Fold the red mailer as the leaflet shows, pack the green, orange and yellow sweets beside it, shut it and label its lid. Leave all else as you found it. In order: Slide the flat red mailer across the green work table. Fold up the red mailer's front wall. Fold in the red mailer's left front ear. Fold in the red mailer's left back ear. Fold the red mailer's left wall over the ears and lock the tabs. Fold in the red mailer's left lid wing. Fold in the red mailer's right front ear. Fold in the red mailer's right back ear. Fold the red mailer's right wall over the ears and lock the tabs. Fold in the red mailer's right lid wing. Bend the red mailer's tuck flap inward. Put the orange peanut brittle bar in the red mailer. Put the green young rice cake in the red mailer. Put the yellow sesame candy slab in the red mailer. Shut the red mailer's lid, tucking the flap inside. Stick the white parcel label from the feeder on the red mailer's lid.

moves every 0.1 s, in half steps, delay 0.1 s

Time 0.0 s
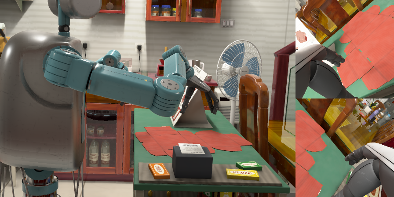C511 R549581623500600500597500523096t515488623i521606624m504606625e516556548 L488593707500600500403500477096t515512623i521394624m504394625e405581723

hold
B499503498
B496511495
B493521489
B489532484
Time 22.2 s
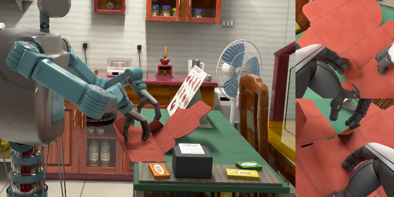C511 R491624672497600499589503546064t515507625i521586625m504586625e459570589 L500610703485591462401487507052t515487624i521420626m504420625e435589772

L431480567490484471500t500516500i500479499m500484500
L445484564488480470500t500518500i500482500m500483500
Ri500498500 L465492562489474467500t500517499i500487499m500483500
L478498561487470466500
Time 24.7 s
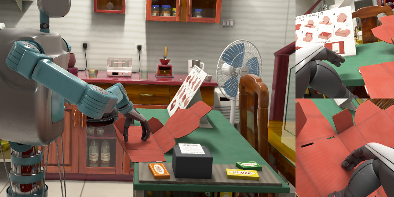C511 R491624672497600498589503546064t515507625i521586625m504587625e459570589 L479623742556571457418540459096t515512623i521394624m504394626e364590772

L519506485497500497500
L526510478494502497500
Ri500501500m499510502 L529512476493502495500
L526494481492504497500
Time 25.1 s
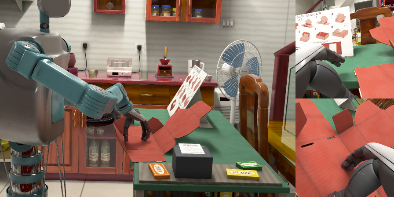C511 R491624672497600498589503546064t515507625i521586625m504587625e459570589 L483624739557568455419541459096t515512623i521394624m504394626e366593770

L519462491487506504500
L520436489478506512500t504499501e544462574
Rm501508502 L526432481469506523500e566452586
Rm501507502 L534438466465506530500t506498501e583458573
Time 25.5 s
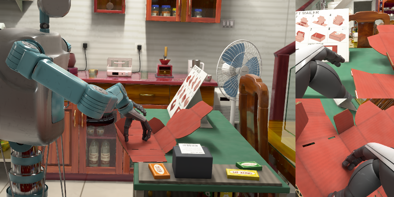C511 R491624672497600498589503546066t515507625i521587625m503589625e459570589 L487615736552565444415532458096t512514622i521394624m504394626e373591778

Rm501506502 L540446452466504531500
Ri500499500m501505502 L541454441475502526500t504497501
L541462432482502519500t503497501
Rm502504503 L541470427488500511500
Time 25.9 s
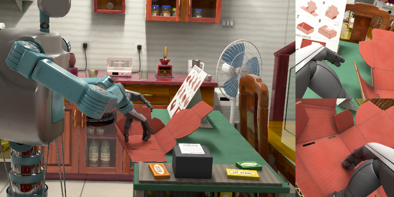C511 R492624672497600498589503545066t515507625i521587625m503589625e459569589 L494604725537560429410505456096t516513623i521394624m504394626e392586788

Rm502503503 L538476424496500504500
Ri500499500 L536484421504500499500
Rm501503502 L533494418512500495500
L526502419516502491500t501499501
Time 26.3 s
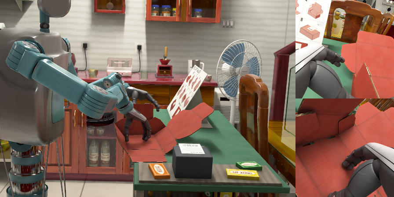C511 R492623672498600498589503545066t515507625i521586625m504589626e459569589 L502600708536560429410502457096t517512623i521394624m504394626e408595777

Rm501502502 L520510424516504491500e544528438
L516510464507508496500
L513506529490510507500t500498501
Rm501501502 L513510573480514513500
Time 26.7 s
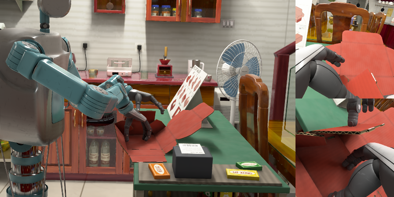C511 R492623672498600498589503545065t515507625i521586625m504588626e459569589 L506601699533563430408507462096t517513623i521394624m504394626e417599770

L514522583478520515500
Rm501500501 L515530573478524512500t499499500
L513532559481522509500t499499500e507420570
L512534549486520508500t499500500e519422556
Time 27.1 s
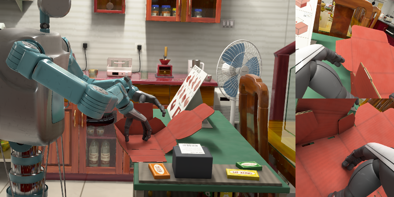C511 R492624672498600498589503545065t515507625i521586625m504588625e459569589 L508605713517555418403495476096t516511623i521394624m504394626e415587785

R492516497m501500502 L510532540488520508500e523444533
R493506498m501499502 L505532523486522508500t499501500e515490502
R494496497 L499530501483526508500t500501500e508534473
R496484498m501497501 L493532490481532509500e512554454
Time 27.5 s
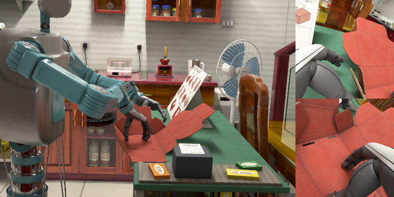C511 R491623672496600497589505545066t515507625i521586625m504589626e459569589 L508612719501547412401487492096t515512623i521394624m504394626e419577792

R500472500m500497500 L491536487480538508500
R501476501m499499499 L492526491483530505500
R500490500 L496510496
Rm499500499
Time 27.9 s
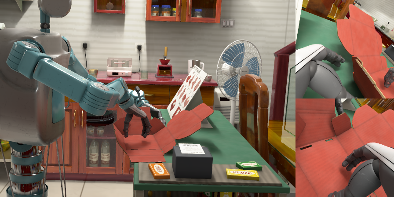C511 R491619671494600497589507546064t515507625i521586625m504586626e460567589 L506617717479534409403483516096t515512623i521394624m504394626e423587781

Rm500500499
hold
hold
hold
L497502500
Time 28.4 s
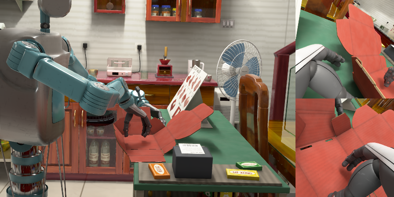C511 R491619671494600497589507546064t515507625i521586625m504586625e460566589 L506617717479535409403483516096t515512623i521394624m504394626e423587781

hold
hold
R478468491507512499500i500499500m500499500
R454438480511524498500t500504500i500495500m500495500
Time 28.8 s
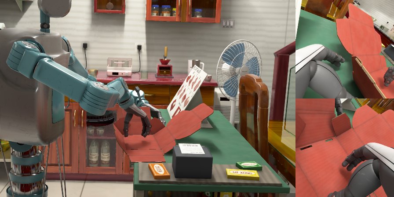C511 R490618671494600497589507545064t515507625i521586625m504586625e460566589 L506617717479535409403483516096t515512623i521394624m504394626e423587781

R430444477514532495500
R417468484516536494500i500495500m500495500e485522487
R421496488516534488500t500504500i500495500m500495500e483536499
R437518493513528485500t500504500i500495500m500495500e479546506
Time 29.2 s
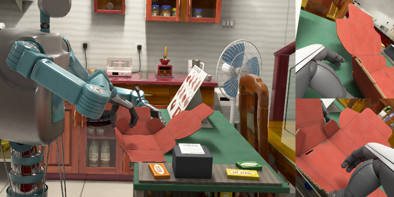C511 R474608667501599511598496520054t515511625i521580625m504580625e457570584 L506617717479535409403483516096t515512623i521394624m504394626e423587781

R469540499511516482500t500504500i500495500m500495500e477544505
R503552503505508479500t500504500i500495500m500495500e479534501
R524556502501504480500t500504500i500495500m500495500e482524498
R525548504502502485500t500504500i500495500m500495500e486518499
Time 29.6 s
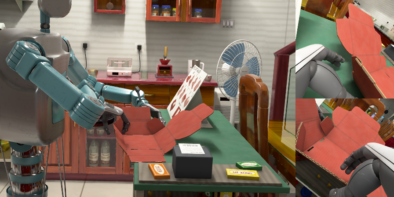C511 R473618668517597516598482511043t516516625i521574625m504574625e452578584 L506617717479535409403483516096t515512623i521394624m504394626e423587782

R518530502t500504500i500495500m500495500
Rt499505500i500495500m500495500
Rt499505500i500495500m500495500
R503498500t500506500i500495500m500495500
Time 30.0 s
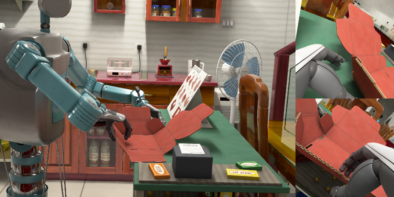C511 R475622668520597517597478511032t515521625i521568625m504568625e451579584 L506617717479535409403483516096t515512623i521394624m504394626e423587782

Rt500506500i500495500m500495500
R503498500t500506500i500495500m500495500
R503498500t500506500i500495500m500495500
R503498500499500501500t500506500i500495500m500495500
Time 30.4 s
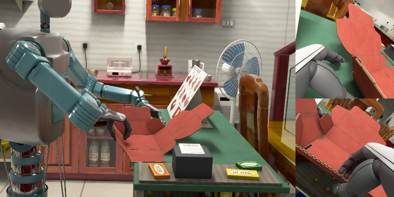C511 R476621668520597517597478511021t515526625i521563625m504563625e451579584 L506617717479535409403483516096t515512623i521394624m504394626e423587782

R503500500t500506500i500495500m500495500
Rt500506500i500495500m500495500
R501500501501500501500t500506500i500494500m500495500
Rt500506500i500494500m500495500
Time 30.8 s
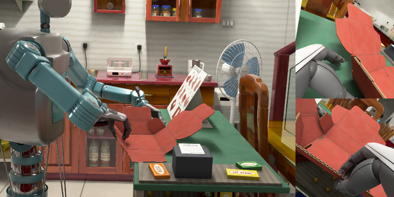C511 R476621668519597516597479511009t515533625i521557626m504557626e452579584 L506617717479535409403483516096t515512623i521394624m504394626e423587782

Rt500502499m500499499
Rt501515495i500491496m500495497
Rt503528487i499483491m500490494
R499502499499500499500t505536480i498477486m501487493 L501502499500502500500
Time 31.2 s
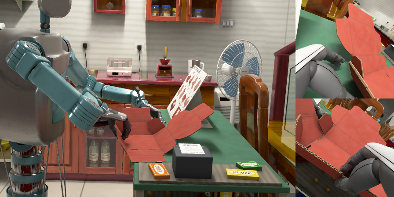C511 R477621668519597517597479511000t516539624i523552625m504554625e452579584 L506617717479535409403483516096t515512623i521394624m504394626e423587782

R497506500500500492500t503527486i497482490m501490495 L507504493499510499500
R494510500502500485500t502523489i495486493m500492496 L513504488496518498500
R493512498504500483500t503524489i497484492 L518504487494524497500
R493512498502500485500t504527486i499481490m500490495 L518504484494524497500
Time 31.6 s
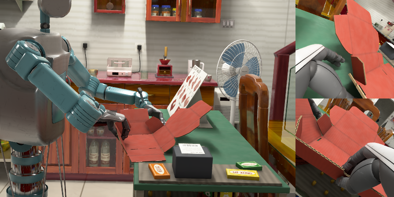C511 R476622668528594518595470510000t515540623i521552624m504554624e450581584 L508618715469533411405485528096t515512623i521394624m504394626e430589776

Rt505531484i498479489m501489494 L517508474493522498500
R499504501500498497500t505533482i496479488m501488494 L514510465490520498500
Ri498478488 L514510462490518498500
R503502500498500504500 L508506465490514495500
